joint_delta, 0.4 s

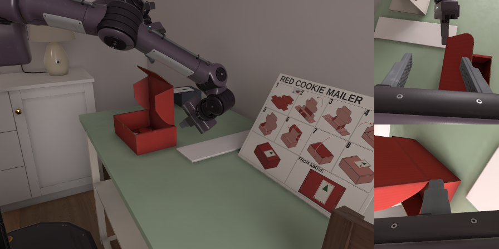R joints 78 39 -122 41 -44 76 85, 551 -290 90, -12 80 -58, 38 -50 -78, 0. L joints 75 10 -62 83 -70 -13 63, 535 -165 305, 19 -63 -75, -98 -11 -16, 70. Torso joints 738. Base. Camera 56 -1140 475, 48 80 -37, 86 -51 0

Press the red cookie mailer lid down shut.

R440383504368452537674501 L499500500501502499499500 B500500500
